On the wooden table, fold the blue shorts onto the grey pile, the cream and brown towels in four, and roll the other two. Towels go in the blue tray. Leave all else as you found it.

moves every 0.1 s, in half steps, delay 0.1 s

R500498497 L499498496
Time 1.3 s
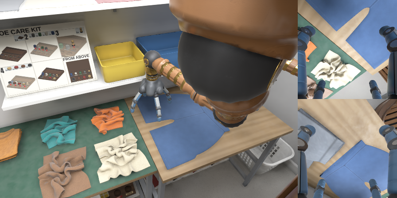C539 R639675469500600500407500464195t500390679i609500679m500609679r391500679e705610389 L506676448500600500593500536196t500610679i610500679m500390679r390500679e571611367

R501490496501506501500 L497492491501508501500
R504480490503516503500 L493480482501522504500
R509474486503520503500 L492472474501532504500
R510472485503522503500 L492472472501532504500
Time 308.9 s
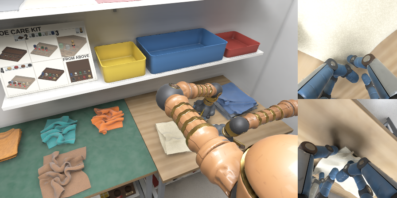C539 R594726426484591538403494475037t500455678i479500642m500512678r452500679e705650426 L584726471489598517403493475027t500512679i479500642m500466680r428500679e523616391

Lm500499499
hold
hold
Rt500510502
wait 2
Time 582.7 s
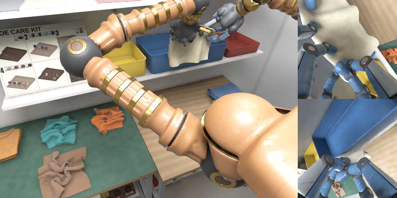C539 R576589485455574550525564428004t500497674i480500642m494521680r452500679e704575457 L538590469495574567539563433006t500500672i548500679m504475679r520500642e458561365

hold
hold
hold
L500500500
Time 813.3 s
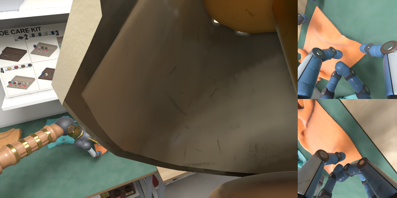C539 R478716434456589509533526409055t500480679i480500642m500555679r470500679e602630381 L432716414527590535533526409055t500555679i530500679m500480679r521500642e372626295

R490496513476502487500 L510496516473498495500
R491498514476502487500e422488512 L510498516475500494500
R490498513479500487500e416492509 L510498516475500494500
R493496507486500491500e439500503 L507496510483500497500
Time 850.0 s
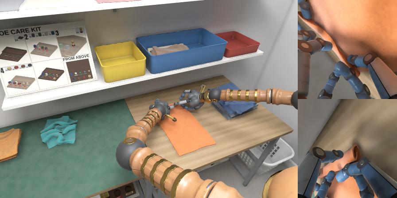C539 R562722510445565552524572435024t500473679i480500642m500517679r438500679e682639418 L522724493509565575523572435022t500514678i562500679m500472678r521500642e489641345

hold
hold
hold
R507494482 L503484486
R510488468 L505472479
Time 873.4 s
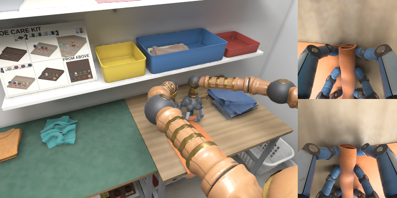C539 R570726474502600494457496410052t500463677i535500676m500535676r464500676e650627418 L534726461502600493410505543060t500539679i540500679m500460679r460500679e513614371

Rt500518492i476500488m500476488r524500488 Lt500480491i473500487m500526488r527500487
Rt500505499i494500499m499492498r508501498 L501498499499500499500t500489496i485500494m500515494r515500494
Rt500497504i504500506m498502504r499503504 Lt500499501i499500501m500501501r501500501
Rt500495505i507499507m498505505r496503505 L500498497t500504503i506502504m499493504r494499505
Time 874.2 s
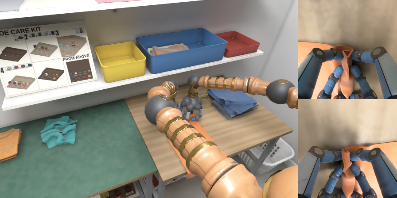C539 R570726474502600493457494410029t500474676i522500675m501523674r476500675e649628417 L534726461503600493410506543037t500528677i527500676m500472676r474500676e513614371

Ri504500502m500504502r496500502 L501498496501500501500i503500501m500497501r497500501
R503496497507500502500t500498501i503500502m500504502r497500502 L501496496507500502500t500501501i502500501r498500501
R503494494513500504500i503500501r497500501 L501494496513500504500i502500501m500498501r498500501e485480493
R503492492516500504500t500499501r498500501 L503492494514500506500m500498501r498500501
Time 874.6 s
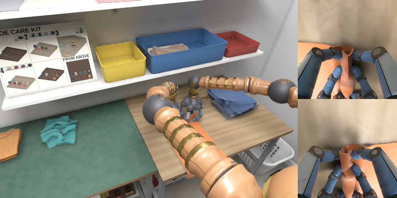C539 R570726474502600496457497410036t500472678i527500677m500527677r472500677e651627418 L534726461501600496410503543042t500530678i530500678m500469677r471500678e511613370

R503494492516500504500t500499501i502500501m500502501e531490506 L504492493516500504500
R503496494515500507500r499500501 L502494493516500504500
R501494496514500506500 L501496496516500504500
R503494494514500506500 L501496496516500504500
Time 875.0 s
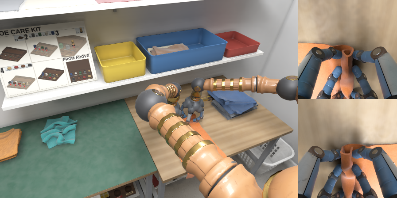C539 R570725474498600508457507410039t500470679i529500678m500529678r470500678e660625421 L534725460497600508410494543043t500530678i531500678m500468678r469500678e506606367

R502494493514500506500 L502494493514500506500
R503496494515500507500 L502492493517498506500
R502496493517500506500 L503496492517500506500
R503494492517500506500 L503496492517500506500e486500491
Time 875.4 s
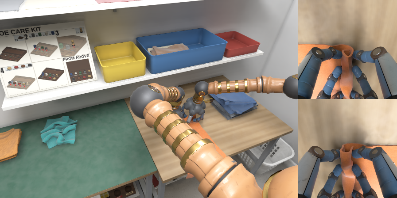C539 R571724473493598520457515411039t500470679i529500678m500529678r470500679e667624422 L534724460492598520410485541044t500530678i531500678m500467678r469500678e502600365

R503494492517500506500 L503494492517500506500e485504490
R504496493517500506500 L503496492517500506500e483508488
R502496493517498506500 L503496492517500506500i501500500e483512488
R503496494517500506500 L503498492517500506500e485514490
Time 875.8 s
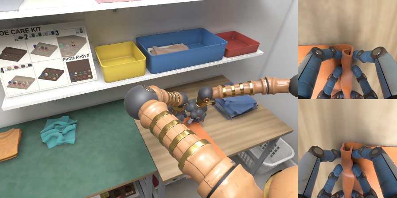C539 R571723472489594533456525414039t500470679i529500678m500529678r470500679e673622422 L534723459488594532411475538044t500530678i531500678m500467678r469500678e498598362

R503496492515500507500e510500502 L502496493517500506500e487514490
R504496493517500506500 L503494494517500506500
R503494494517500506500 L503496494517500506500
R502498493510500504500 L503498494511500503500
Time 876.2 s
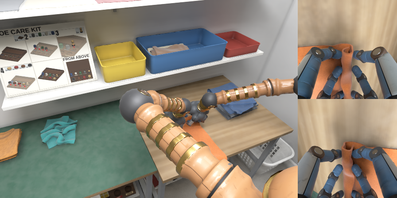C539 R571722472485588545455534418039t500470679i529500678m500529678r470500679e677622422 L535722458484588544412467535044t500530678i531500678m500467678r469500678e494600359

hold
hold
hold
R500498497496500499500 L501498496494500500500
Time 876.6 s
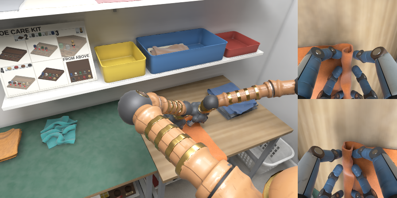C539 R571723471483587547454535418039t500470679i529500678m500529678r470500679e679623422 L535722458483587547413465534044t500530678i532500678m500467678r469500678e493600359

R501496496490500496500t500495500i505500500m500505501r495500500 L502496493489500497500t500505501i504500501m500495501r495500501
R503496494487500496500t500486501i514500501m500515501r486500501 L501496496487500496500t500514501i513500501m500487501r486500501
R503498492487500496500t500480500i521500500m500521500r480500500 L501498496487500496500t500520501i519500501m500482501r481500501
R503498492487500496500t500483500i518500500m500518500r483500500 L503498492487500496500t500516500i517500500m500485500r483500500
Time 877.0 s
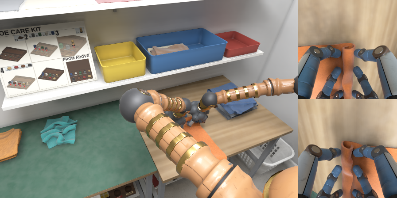C539 R571722470486590541455531416056t500461679i537500679m500537679r462500679e678622422 L535722457485590540412470536060t500539679i539500679m500460679r461500679e494599359

R503496494487500496500e490502498 L503496492487500496500i510500500r490500500e511498509
R503496494487500496500e482496501 L503496492486500494500e513500510
R504496493486500494500 L503496494487500496500
R502496493486500494500 L503494494487500496500
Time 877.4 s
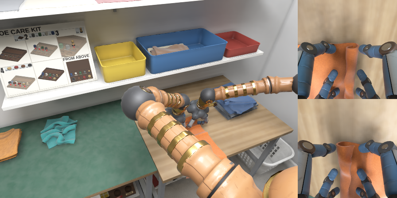C539 R572722469489594531456524413084t500448679i551500679m500551679r449500679e676620423 L536722456489594531411477539084t500552679i551500679m500448679r448500679e495598360

R502494493487500496500 L503494494487500496500
R502496493492500497500 L502496493492500497500
R501496496496500499500 L503498494494500497500
R501496496497500500500
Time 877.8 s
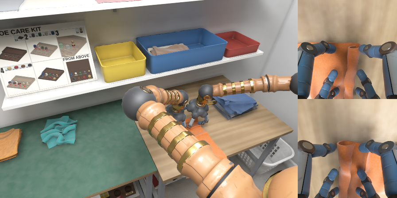C539 R572722468492597524457518412084t500448679i552500679m500552679r448500679e673620423 L536722455492597523410482540084t500552679i552500679m500448679r448500679e496598361

hold
hold
hold
R503498492503500500500 L503496492503500503500
R506496486506500503500 L504494484506500503500
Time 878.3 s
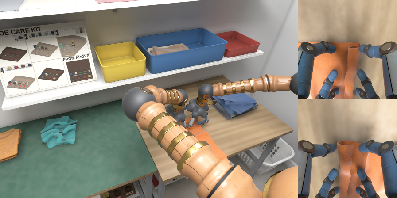C539 R572722468492597523457517412084t500448679i552500679m500552679r448500679e673620423 L536722454492597523410483541084t500552679i552500679m500448679r448500679e496599361

R507494482506500503500 L506494483507500502500
R507494482507500502500 L507494482507500502500e497490497
R506496483 L506496483
R506498483503500500500 L506498483501500501500
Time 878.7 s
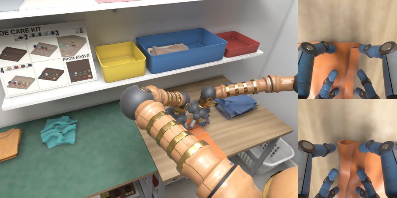C539 R573721464490596527456520412084t500448679i552500679m500552679r448500679e677619423 L537721451490596527410480540085t500552679i552500679m500448679r448500679e495596360

R506500483501500501500 L506500483501500501500
R506500483501500501500e503498500 L506498483503500500500
R506500483 L506498483500500500500
R506500483499500499500 L506500483497500500500
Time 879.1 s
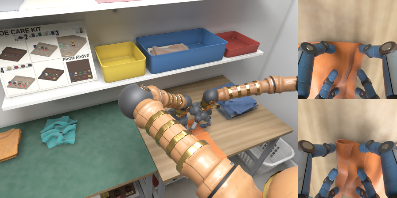C539 R575721461490595529456522413084t500448679i552500679m500552679r448500679e679619423 L539721448490595529411479539085t500552679i552500679m500448679r448500679e493594359

R506502483494500497500 L507502482496500499500
R506502486493500498500 L504504484494500497500
R504502487493500498500 L504504487492500497500
R504504487492500497500 L504502487492500497500
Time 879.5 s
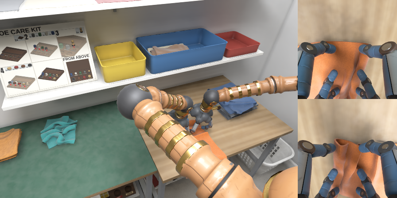C539 R576722458491596526456520412084t500448679i552500679m500552679r448500679e680619423 L540722445491596526410481540085t500552679i552500679m500448679r448500679e493595358

R504504487490500496500 L506502489490500496500
R504502487487500496500 L503504489487500496500
R503504492482500493500 L502506490480500494500e517520514
R503506494476500490500 L504506493476500493500
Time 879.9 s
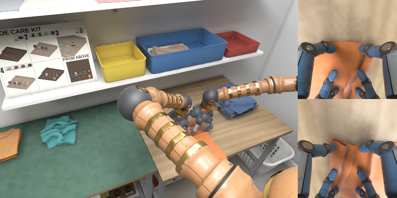C539 R577723455493598518457514411084t500448679i552500679m500552679r448500679e679620423 L541723442494598518410487541085t500552679i552500679m500448679r448500679e493596358

R501504496483500494500 L504502496483500494500
hold
hold
R501496496500500500500
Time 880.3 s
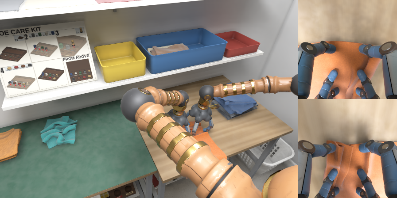C539 R577724454498600507457505410084t500448679i552500679m500552679r448500679e675621423 L541724441498600506409496542085t500552679i552500679m500448679r448500679e495599360

hold
hold
hold
R501470499 L500470497
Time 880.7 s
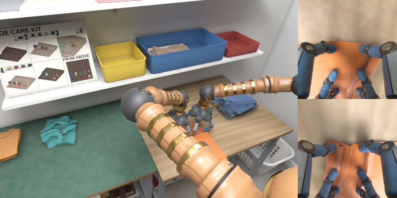C539 R577724454498600507457505410084t500448679i552500679m500552679r448500679e675621423 L541724441498600506410495542085t500552679i552500679m500448679r448500679e495599360

R501444499500498500500e500470506 L501444499500502500500
R499452501497488500500 L499452504499512499500
R499478504494476500500 L496478510497524497500
R498490507494472500500 L496490513496528496500e504518504
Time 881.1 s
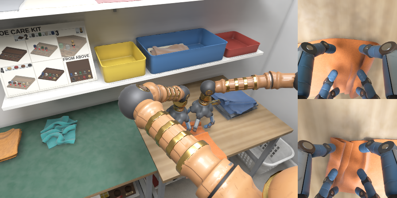C539 R577716454497600506461504408084t500448679i552500679m500552679r448500679e676616423 L541716441498600506411496546085t500552679i552500679m500448679r448500679e494595359

R497490508494472500500 L496490513496528496500e508516509
R497488506493472501500 L496488513496528496500e504516507
R497488503494470503500r499501500 L498488510496530496500e508520506
R494488503496470501500 L500488511496530496500e514520511
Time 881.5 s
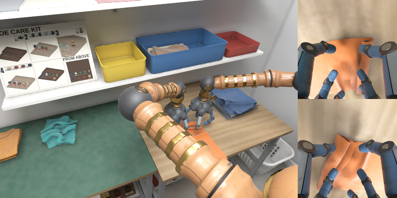C539 R577714456497600500482499402084t500448679i552500679m500552679r450498679e675616423 L539714444503600502423501564085t500552679i552500679m500448679r450501679e493597359

R494488503496470499500r496503500 L503490511496530496500r496497500
R493484504496470499500r494503500 L505486514496530499500r495496500
R491488503494470500500r493502500 L506490511496530499500r494495500
R490488504494470500500r492500500 L506490511496532499500r493495500
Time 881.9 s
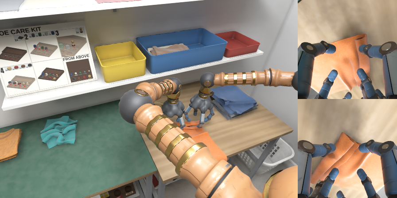C539 R577712458496600495504495400084t500448679i552500679m500552679r452501678e674616423 L538711447507600498439505579085t500552679i552500679m500448679r451503679e494600360

R491488506494472497500r492499500 L503490511496532499500r494495500
R494486506494472497500r493498501e460496500 L501488510497532500500e531512520
R496488507496474499500r495497501e467498498 L500488508497528500500e529510519
R497492503497484500500e473502498 L501492504499518499500e520508514
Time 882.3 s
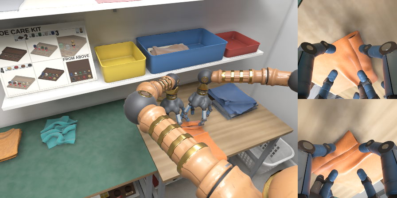C539 R575709459497599490527491404084t500448679i552500679m500552679r446503679e670616423 L537709450509599493459510591085t500552679i552500679m500448679r446499679e497603362

R499496499499496499500r499497500 Lr499498500e514508511
hold
Rr501497500 Lr500499500
Rr501497500 Lt500493500i512500500m500507500r509501501
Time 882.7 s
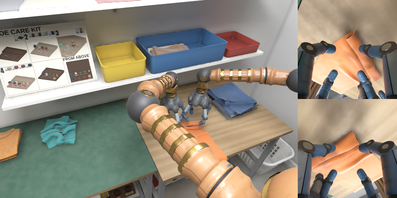C539 R575709460498599488535490407084t500448679i552500679m500552679r444501679e669616423 L537709451510599491466511593085t500552679i552500679m500448679r445499679e499603363

Rr502498500 Li516500502r507501502
L503498497i516500502r510501500
Rr502499499 Li516500501r516500496
Rr502499499 Li517500500r516499495
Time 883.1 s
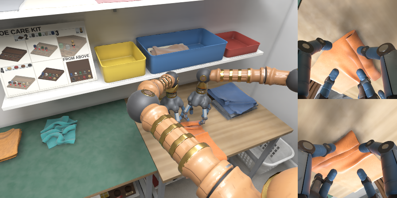C539 R575709460499599488534490407084t500448679i552500679m500552679r446500679e668616423 L538708451509599491466511593072t500545679i566500681m500454679r452501680e499603363

Rr502499499 Li517500499r515499495
Rr502499500 Li517500499r515499494
Li517500497r514499493
Li517500497r514499493
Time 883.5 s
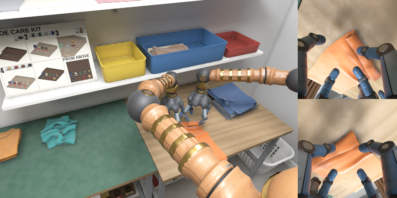C539 R575709460499599488534490407084t500448679i552500679m500552679r447500678e668616423 L538708451509599491466511593071t500545679i585500680m500455679r469501675e499603363

Li517500496r513499493
Li516500495r512499494
R501498499r501499501 Li516500494r511499494
Li516500494r510499495
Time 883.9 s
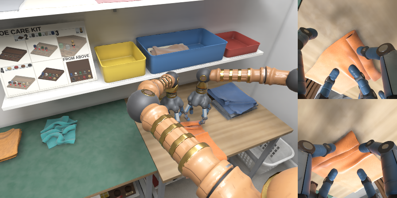C539 R575709460499599488534490407084t500448679i552500679m500552679r449500678e668616423 L537708451509599491466511593071t500545679i606500676m500455679r485501666e499603363

Rt500507500i512500500m500493500r508501501 Li516500493r510499495
Ri516500502r507501502 Li515500493r509500495
Rt500506500i516500502r512501498 Li512500494r509500495
Ri516500501r515500495 Li509500495r509500494
